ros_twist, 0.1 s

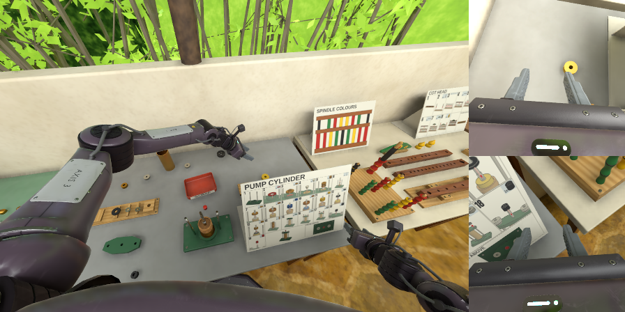R 369 -423 96, 68 -18 -71, -25 -97 0, 50. L 667 -9 147, 28 -65 -71, -92 -39 0, 54. Base. Camera 137 6 710, 67 7 -74, 10 -99 0

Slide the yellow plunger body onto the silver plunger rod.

right_twist: {linear: {x: 0.000, y: 0.000, z: 0.000}, angular: {x: 0.00, y: 0.00, z: 0.00}}
right_gripper: {position: 0.050}
left_twist: {linear: {x: 0.000, y: 0.000, z: 0.000}, angular: {x: 0.00, y: 0.00, z: 0.00}}
left_gripper: {position: 0.054}
cmd_vel: {linear: {x: 0.143, y: -0.008}, angular: {z: -0.23}}
